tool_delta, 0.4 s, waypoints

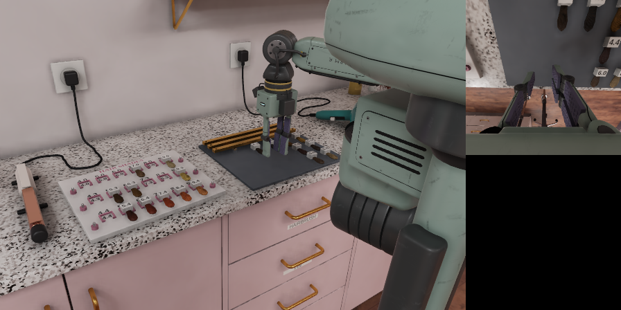R 106 406 849, -1 100 -1, 84 1 54, 32. Base. Camera 476, 0 45 89, 100 -1 0

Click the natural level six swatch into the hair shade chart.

R496613506499501501500 B500500500
